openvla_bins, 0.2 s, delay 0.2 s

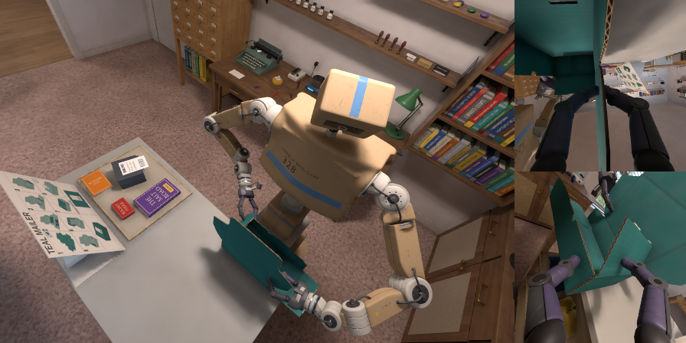R -34 203 1035, 15 91 -38, -59 -22 -78, 62, tips 0 -39 146, 0 40 146. L 46 393 866, -83 -28 49, -55 59 -60, 0, tips 0 6 145, 0 -7 145. Base. Camera 1932, 15 -59 -79

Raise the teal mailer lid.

129 131 129 144 133 128 80 128 128 128 128 128 128 128 128 128 128 128 128 0 128 128 128 128 128 128 128 128 128
